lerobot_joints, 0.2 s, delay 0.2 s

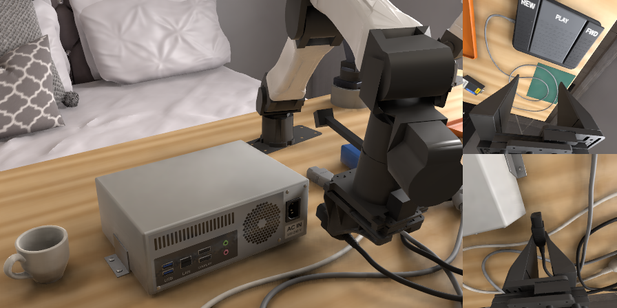R joints -27 48 59 84 93 -19, 388 -493 37, -19 4 -98, 15 99 1, 19. L joints 0 25 74 82 87 1, 398 292 125, 0 -5 -100, -2 100 -5, 75. Camera 768 -965 408, -72 56 -41, 62 79 -2
{"right_j1.pos": -27.1, "right_j2.pos": 47.6, "right_j3.pos": 59.4, "right_j4.pos": 83.9, "right_j5.pos": 93.0, "right_j6.pos": -18.5, "right_grip.pos": 26, "left_j1.pos": -0.1, "left_j2.pos": 24.6, "left_j3.pos": 73.5, "left_j4.pos": 81.6, "left_j5.pos": 87.2, "left_j6.pos": 1.0, "left_grip.pos": 100}

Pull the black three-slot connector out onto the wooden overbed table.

{"right_j1.pos": -27.0, "right_j2.pos": 39.4, "right_j3.pos": 75.1, "right_j4.pos": 75.5, "right_j5.pos": 93.1, "right_j6.pos": -14.7, "right_grip.pos": 19, "left_j1.pos": -0.1, "left_j2.pos": 24.6, "left_j3.pos": 73.5, "left_j4.pos": 81.6, "left_j5.pos": 87.2, "left_j6.pos": 1.0, "left_grip.pos": 100}
